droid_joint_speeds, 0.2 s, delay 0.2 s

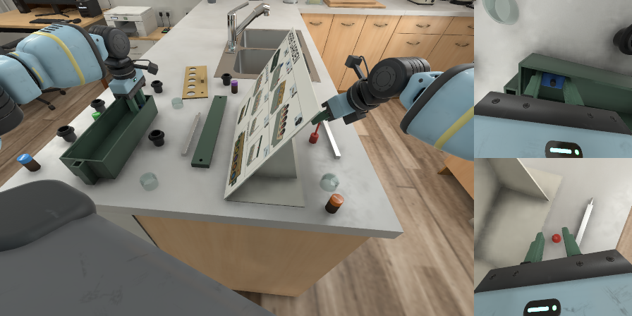R joints 114 9 -90 54 96 -55 -9, 697 23 1004, 35 47 -81, 80 -60 -1, 36. L joints 116 62 -94 59 92 -86 -73, 553 574 960, 5 0 -100, -94 -33 -5, 39. Torso joints 433. Base. Head 26 47. Camera 169 33 1344, 62 30 -73, 43 -90 0

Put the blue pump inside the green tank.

[-0.03, 0.00, -0.11, -0.01, 0.06, 0.11, -0.03, 0.67, 0.01, 0.00, 0.00, 0.01, 0.00, -0.01, 0.01, 1.00, -0.003, 0.000, 0.000, 0.00, 0.00, 0.00]
